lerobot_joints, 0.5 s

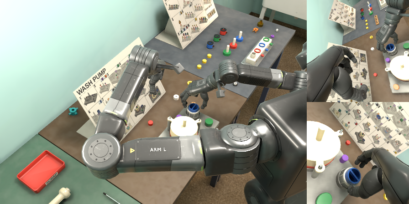R joints 51 17 -66 95 45 -64 13, 449 67 931, 1 2 -100, 58 81 2, 56, tips 15 11 124, 24 82 126, 6 82 125, -10 41 65, -21 39 58. L joints 79 72 -64 118 90 -68 7, 418 254 1143, 0 0 -100, -77 64 0, 41, tips 15 -8 117, 15 -85 118, 6 -43 74, -10 -40 66, -21 -39 59. Torso joints 389. Base. Camera -332 608 1927, 63 -28 -72, -41 -91 1
{"right_j1.pos": 51.0, "right_j2.pos": 16.6, "right_j3.pos": -66.3, "right_j4.pos": 94.9, "right_j5.pos": 44.9, "right_j6.pos": -63.9, "right_j7.pos": 13.2, "right_grip.pos": 59, "right_thumb_x.pos": 14.7, "right_thumb_y.pos": 11.2, "right_thumb_z.pos": 124.5, "right_index_x.pos": 24.1, "right_index_y.pos": 82.4, "right_index_z.pos": 125.5, "right_middle_x.pos": 6.1, "right_middle_y.pos": 82.5, "right_middle_z.pos": 125.3, "right_ring_x.pos": -9.9, "right_ring_y.pos": 40.6, "right_ring_z.pos": 65.3, "right_little_x.pos": -21.3, "right_little_y.pos": 39.4, "right_little_z.pos": 57.8, "left_j1.pos": 79.2, "left_j2.pos": 71.7, "left_j3.pos": -64.0, "left_j4.pos": 118.3, "left_j5.pos": 90.1, "left_j6.pos": -68.3, "left_j7.pos": 7.0, "left_grip.pos": 43, "left_thumb_x.pos": 15.4, "left_thumb_y.pos": -8.5, "left_thumb_z.pos": 117.5, "left_index_x.pos": 15.0, "left_index_y.pos": -85.3, "left_index_z.pos": 118.3, "left_middle_x.pos": 6.4, "left_middle_y.pos": -43.4, "left_middle_z.pos": 74.1, "left_ring_x.pos": -10.0, "left_ring_y.pos": -40.2, "left_ring_z.pos": 66.1, "left_little_x.pos": -21.0, "left_little_y.pos": -39.3, "left_little_z.pos": 59.1, "t1.pos": 389.4, "forward.pos": 0.0, "left.pos": 0.0, "turn_left.pos": 0.0}

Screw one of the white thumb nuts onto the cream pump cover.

{"right_j1.pos": 54.2, "right_j2.pos": 16.9, "right_j3.pos": -65.9, "right_j4.pos": 97.2, "right_j5.pos": 47.2, "right_j6.pos": -66.9, "right_j7.pos": 15.0, "right_grip.pos": 59, "right_thumb_x.pos": 14.6, "right_thumb_y.pos": 11.4, "right_thumb_z.pos": 124.5, "right_index_x.pos": 24.0, "right_index_y.pos": 82.1, "right_index_z.pos": 125.5, "right_middle_x.pos": 6.0, "right_middle_y.pos": 82.1, "right_middle_z.pos": 125.3, "right_ring_x.pos": -9.9, "right_ring_y.pos": 40.7, "right_ring_z.pos": 64.9, "right_little_x.pos": -21.5, "right_little_y.pos": 39.5, "right_little_z.pos": 59.4, "left_j1.pos": 79.1, "left_j2.pos": 71.8, "left_j3.pos": -64.1, "left_j4.pos": 118.4, "left_j5.pos": 90.0, "left_j6.pos": -68.2, "left_j7.pos": 7.0, "left_grip.pos": 43, "left_thumb_x.pos": 15.4, "left_thumb_y.pos": -7.4, "left_thumb_z.pos": 117.9, "left_index_x.pos": 15.5, "left_index_y.pos": -86.7, "left_index_z.pos": 119.3, "left_middle_x.pos": 6.4, "left_middle_y.pos": -43.4, "left_middle_z.pos": 76.2, "left_ring_x.pos": -10.0, "left_ring_y.pos": -40.2, "left_ring_z.pos": 66.1, "left_little_x.pos": -20.7, "left_little_y.pos": -39.3, "left_little_z.pos": 59.2, "t1.pos": 390.2, "forward.pos": 0.0, "left.pos": 0.0, "turn_left.pos": 0.0}
